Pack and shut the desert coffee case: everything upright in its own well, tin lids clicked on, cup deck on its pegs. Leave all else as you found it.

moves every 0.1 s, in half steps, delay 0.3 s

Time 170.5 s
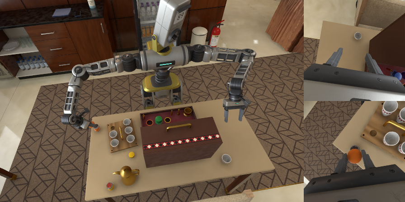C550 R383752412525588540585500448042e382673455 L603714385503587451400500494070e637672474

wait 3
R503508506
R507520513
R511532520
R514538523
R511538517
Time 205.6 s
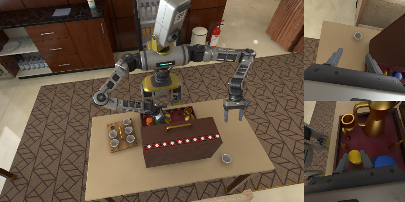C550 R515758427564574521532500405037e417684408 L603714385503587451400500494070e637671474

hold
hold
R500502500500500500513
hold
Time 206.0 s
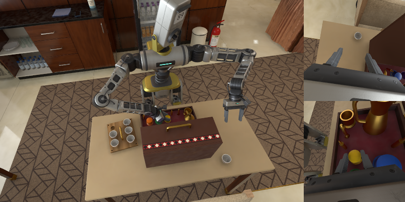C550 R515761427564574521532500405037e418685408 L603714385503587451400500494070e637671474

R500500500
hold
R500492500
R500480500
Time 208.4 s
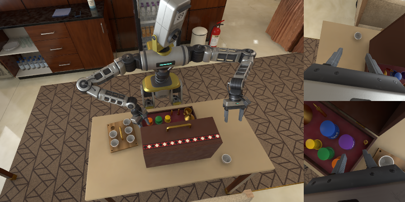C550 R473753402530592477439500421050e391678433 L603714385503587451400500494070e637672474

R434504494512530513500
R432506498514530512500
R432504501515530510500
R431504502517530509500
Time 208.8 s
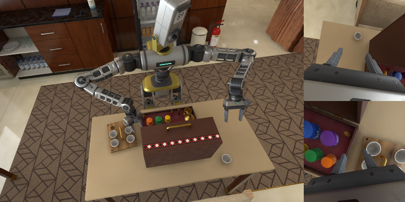C550 R459754400516596479422500438050e388676438 L603714385503587451400500494070e637671474

R432504507517530509500
R433506508517528509500
R440504507515524507500
R452504507514520506500
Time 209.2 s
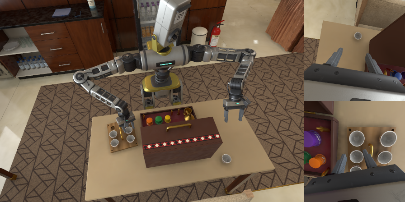C550 R444755401506599489410501457050e385675444 L603714385503587451400500494070e637671474

R464502506510514504500
R476502504507510502500
R486502502504506502500
hold
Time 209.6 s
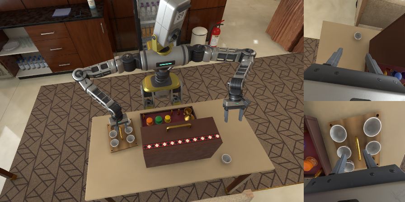C550 R434756402501600498404500471050e383674448 L603714385503587451400500494070e637671474

hold
R500500500
hold
hold
R500508500500500500476
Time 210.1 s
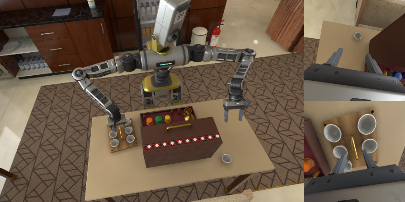C550 R432756403500600500403500474050e383674449 L603714385503587451400500494070e637671474

R500520500
R500534500
R500542500
R499540499
R500532500
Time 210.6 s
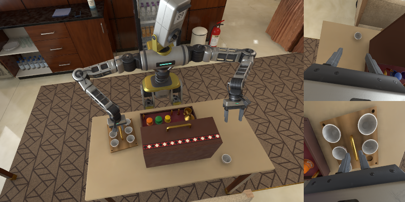C550 R432760403500600500403500474026e384675447 L603714385503587451400500494070e637671474

R500524500
R500516500
R500508500
hold
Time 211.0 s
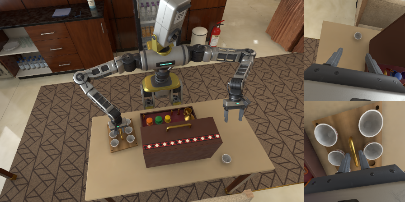C550 R432768403500600500404500474026e385677444 L603714385503587451400500494070e637671474

hold
R500500500
hold
hold
R500500500500500500474
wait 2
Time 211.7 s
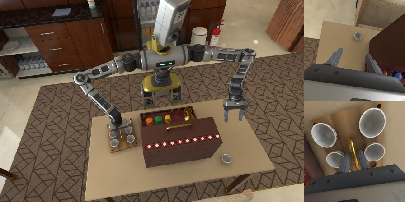C550 R432769403500600500403500474026e385677444 L603714385503587451400500494070e637671474

hold
R500494500
R500486500
R500468500500496500500
R500448503500490500500
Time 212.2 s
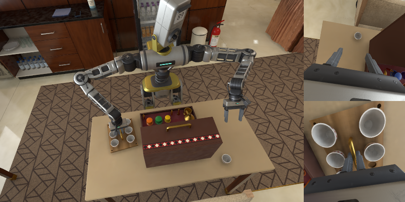C550 R432769403500600500403500474012e385677444 L603714385503587451400500494070e637671474

R501434507499482499500
R500434511499474499500
R498438513500470500500
R498442513500470500500
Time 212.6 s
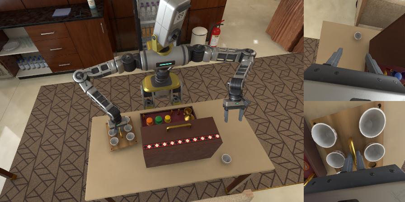C550 R431761403500600500405500469012e384676446 L603714385503587451400500494070e637671474

R500446511500470500500
R504452513500470500500
R511456512500470500500
R520460509500470500500
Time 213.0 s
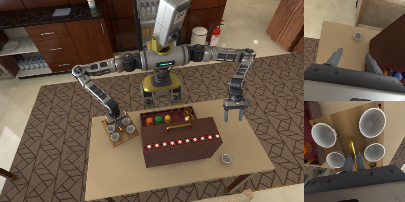C550 R431748406500600500414500448012e382673454 L603714385503587451400500494070e637671474

R528466509500470500500
R537472509500470500500
R545478510499470499500
R554482507499470499500
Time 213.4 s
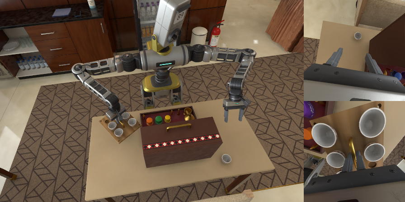C550 R434740408500600500428500430012e381672456 L603714385503587451400500494070e637671474

R559486507500470500500e517492442 Le501500499
R566490506500470500500e524492430
R573494505500470500500e532494423
R579498508501470499500e542496416
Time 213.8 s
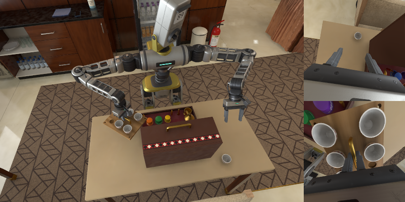C550 R446736410500600500449500414012e384671446 L603714385503587451400500494070e637671474

R583500506501470499500e555494415
R588504505499468499500e565498411
R589504504499468499500e576502414
R589504504500470500500e578500420
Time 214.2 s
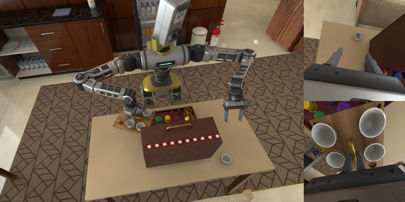C550 R463736412500600500470500405012e393670428 L603714385503587451400500494070e637672474

R589506504500470500500e587502426
R589508504501470499500e589504437
R582508505500472497500e583506451 Le501494499
R571510505499476499500e575506462
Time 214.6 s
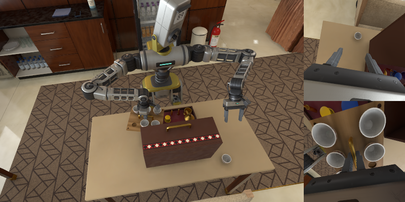C550 R479737413499600500490500401012e406671414 L603714385503587451400500494070e637672474

R552510503499482499500
R532508502501490499500
R517504500501494499500
R506502500500498500500
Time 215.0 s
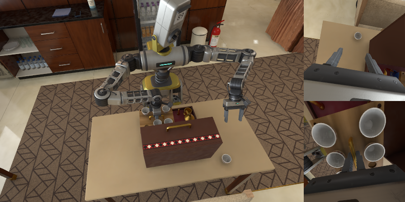C550 R496740414500600500510500400012e425672403 L603715385503587452400500494070e637671474

hold
hold
R500496500
hold
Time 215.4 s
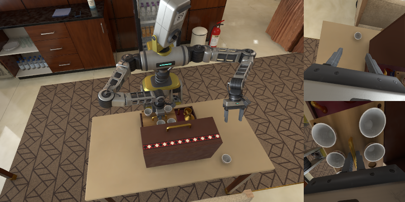C550 R499742414500600500513500401012e430673401 L603714385503587451400500494070e637672474

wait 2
R500508500
R500518500
R499522501
R499520501
R500518500
R500516500
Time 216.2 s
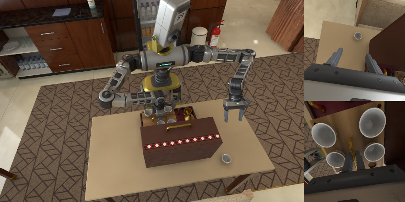C550 R499745414500600500513500401012e430676401 L603714385503587451400500494070e637672474

R500516500
R500512500
hold
hold
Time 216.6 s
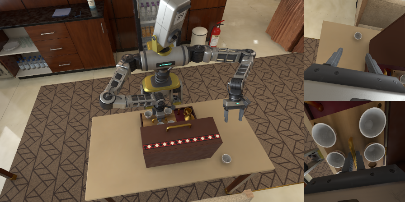C550 R499749414500600500513500401012e430678401 L603714385503587451400500494070e637672474

hold
R499502501500500500513
hold
hold
hold
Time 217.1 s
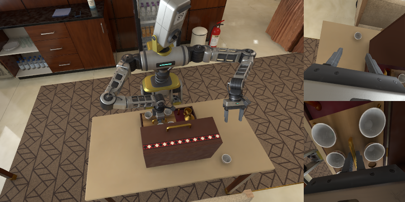C550 R499751413500600500513500401012e430679401 L603714385503587451400500494070e637672474

R500492500 L499506496
R500480500 L499516487503502500500
R496462496499502499500 L496534473508506500500
R489446488500510497500 L494556459513510502500
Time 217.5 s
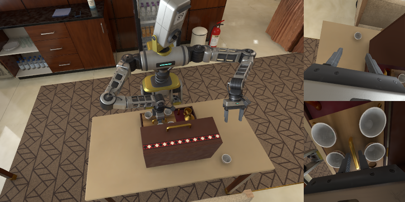C550 R499751414500600500513500401025e430679401 L603714385503587451400500494070e637672474

R478444477502520493500 L491572447514512500500
R468454467502528490500 L492580439516514499500e472516427
R461466462500532489500 L492584436518514499500
R459472459499534487500 L492586436518514499500
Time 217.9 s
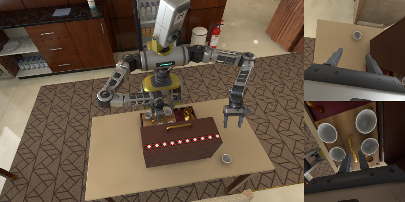C550 R497740411503600500506500400025e425673403 L602726377500591459400500500070e634675464

R459476459497536489500 L492586436517514498500
R459478459497536489500 L493582438516514496500
R460478458497534489500 L494574445514512498500
R459480457496534490500 L494560453511510497500
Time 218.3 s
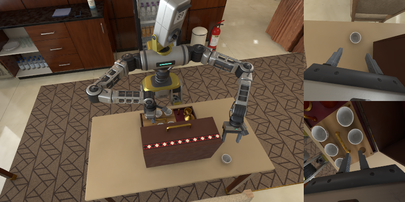C550 R488734403511599497480500402025e411671411 L600744363497596472401500511070e625680446

R459480457495534489500 L497544465509508497500
R457480458493534490500 L498528477
R457480458493534490500 L499514487501502499500
R459480457493536490500 L500506494
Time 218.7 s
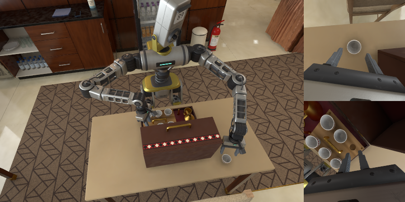C550 R479729393519598491456500410025e400670420 L599758353496598482402500519070e611687432

R457480458493536490500
R456480456492534491500 L501500499500500500500
R457480455490534493500
R457480455492536494500
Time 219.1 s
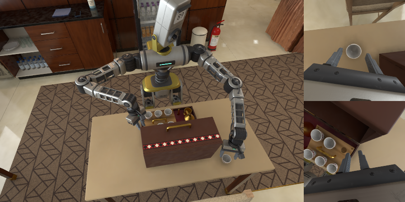C550 R470725384522596481434500425025e394670428 L599760351497598483402500520070e608688430

R456480456490536493500
R454478458489534494500
R454480458490534496500
R457480458490532496500
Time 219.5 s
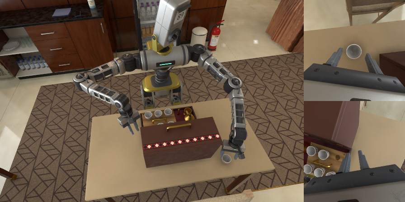C550 R461720374521593469416500445025e390670433 L599760351496598483402500520070e608688430

R461484462490530496500e494492511 L500500500e501500501
R465486469492524497500 Le500500497
R475488477493518498500
R485492484494512500500
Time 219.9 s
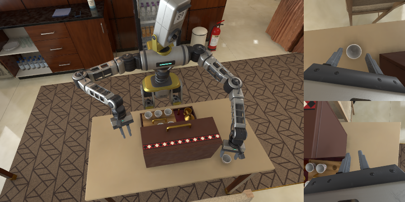C550 R451716365516589458406501467025e389669436 L599760351496598483402500520070e608688430

R492496491497508500500
hold
hold
hold
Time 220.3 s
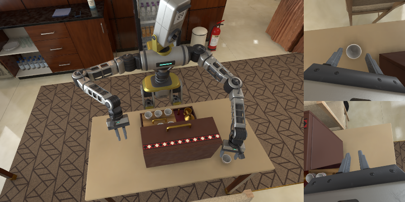C550 R448714362512587453403500476025e388669437 L599760351496598483402500520070e608688430

L500512500
L500524500
L500534500
L500538500
L499532501
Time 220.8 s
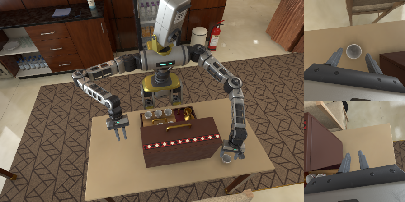C550 R447714362511587453403500477025e388669437 L599761351496598483402500520070e607689430

L500520500
L500510500
hold
hold
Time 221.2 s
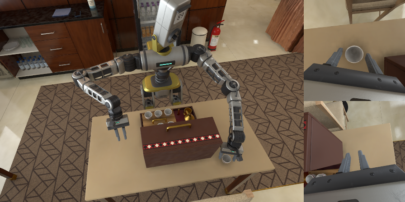C550 R447714362511587453403500477025e388669437 L599768351496598483402500520070e604693429

hold
hold
L500500500500500500460
L500500500500500500460
L500500500500500500460
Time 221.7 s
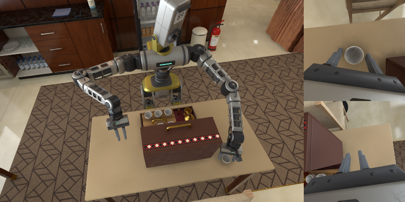C550 R448714362512587453403500477025e388669437 L599769351496598483402500520070e604693429

L500500500500500500490
L500494500500500500490
L500480500500500500490
L498460510500502500500
L494440525500504500500
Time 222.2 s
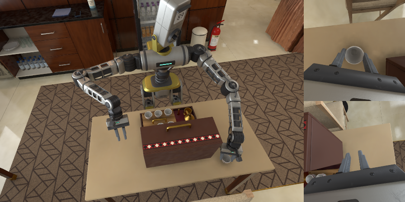C550 R448714362512587453403500477025e388669437 L599769351496598483402500520052e604693429

L490430545500506500500
L486426563501508501500
L481430576501510501500
L478434581501512501500
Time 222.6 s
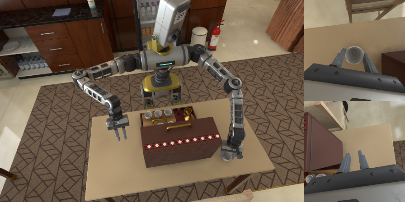C550 R448714362512587453403500477025e388669437 L598759354496598482402500522052e614686434

L477438586503512500500
L475440587503512500500
L471442586501512501500e535468555
L464444584501514501500
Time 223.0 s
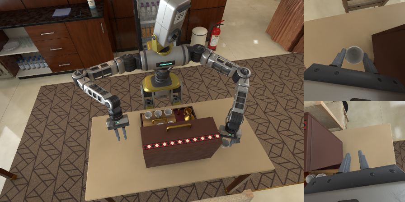C550 R448714362512587453403500477025e388669437 L594746368495598482404500528052e624681444

L450450578503516500500
L435456570501516499500
L421462559500516500500
L408470546501516501500
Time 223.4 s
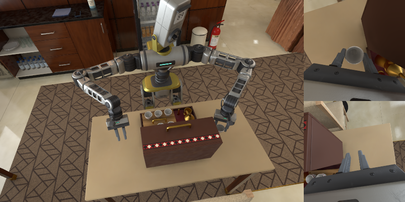C550 R448714362512587453403500477025e388669437 L587732389493598483408500538052e632674457

L400482531501516501500
L395492517501516501500
L391498507500516500500e445496419
L392502500500514500500e437498419
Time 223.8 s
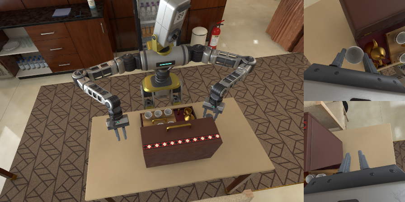C550 R448714362511587453403500477025e388669437 L571725400492598484412500548052e631672455

L393506494500514500500e427498420
L393508494501514501500
L393506494501514501500
L394506493499514501500
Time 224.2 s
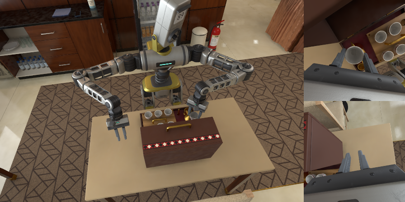C550 R447714362511587453403500477025e388669437 L546725402490599486419500558052e616672434

L394508493499514501500
L393508494499514501500
L394508496499512501500
L395512495500512500500
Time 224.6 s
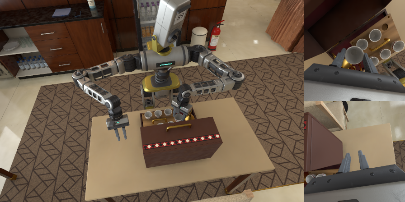C550 R448714362511587453403500477025e388669437 L525726400489599487425500566052e602673423

L400520493500514500500
L405532493499514501500
L422540497499510501500
L446546499499506501500
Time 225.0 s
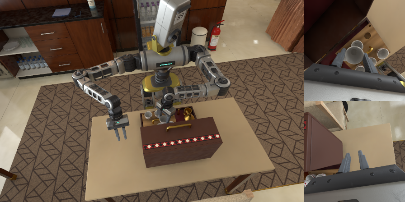C550 R448714362511587453403500477025e388669437 L499729399488599489432500574052e575675414

L470542498
L487532498
L499518499500502500500
L501508499
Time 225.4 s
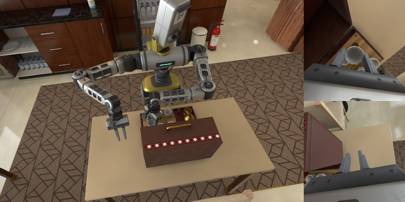C550 R447714362511587453403500477025e388669437 L485738398487599489437500578052e563680414

L501502499
hold
L500500500
hold
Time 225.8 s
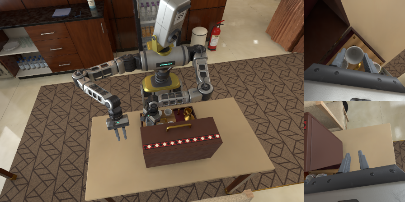C550 R448714362512587453403500477025e388669437 L484741398487598489438500578052e562681414

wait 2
L499512499
L499526499
L499534499
L500532500
L500526500
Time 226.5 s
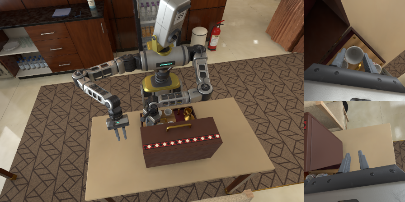C550 R447714362512587453403500477025e388669437 L484744397487599489438500578052e562683414

L500520500
L500512500
hold
hold
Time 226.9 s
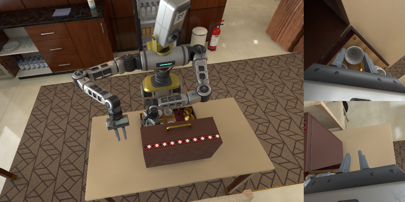C550 R447714362511587453403500477025e388669437 L484750397487599489438500578052e561686415

L500502500501500501511
hold
hold
hold
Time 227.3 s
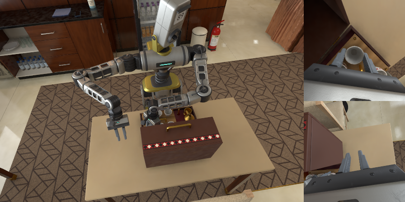C550 R447714362512587453403500477025e388669437 L484750397486598489438500579063e562686415

L500492500
L500480500
L500458500
L501434499
L504412496497500500500
